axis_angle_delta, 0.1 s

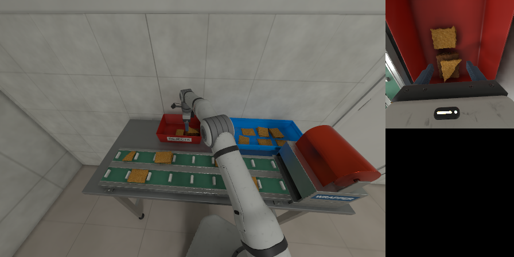R 553 545 91, 0 -1 -100, 90 43 -1, 82. Base. Head 29 44. Camera -4 191 686, 63 36 -69, 49 -87 0

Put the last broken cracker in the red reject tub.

position: -3.2 1.6 3.1
base: 0.0 0.0 0.0
